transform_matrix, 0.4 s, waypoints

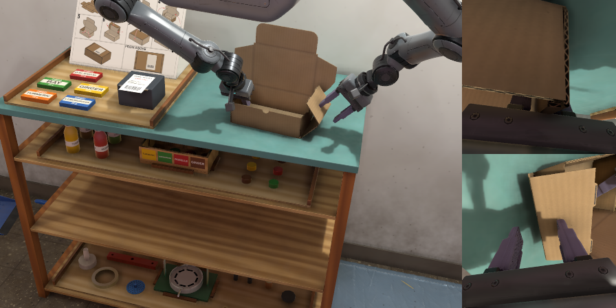R 420 -152 77, -1 65 -76, -1 76 65, 52. L 429 135 27, 55 0 -83, -1 100 0, 22. Base. Camera -1023 -435 860, 77 32 -55, 40 -92 2
right matrix: -1.000 -0.007 -0.008 0.420 -0.010 0.763 0.647 -0.152 0.001 0.647 -0.763 0.077; gripper: 0.052
left matrix: -0.832 -0.008 0.555 0.429 -0.010 1.000 0.000 0.135 -0.555 -0.005 -0.832 0.027; gripper: 0.022
base: 0.000 0.000 0.000

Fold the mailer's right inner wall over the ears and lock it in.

right matrix: -1.000 -0.007 0.007 0.418 -0.001 0.778 0.628 -0.081 -0.010 0.628 -0.778 0.077; gripper: 0.046
left matrix: -0.822 -0.007 0.570 0.432 -0.007 1.000 0.003 0.137 -0.570 -0.002 -0.822 0.021
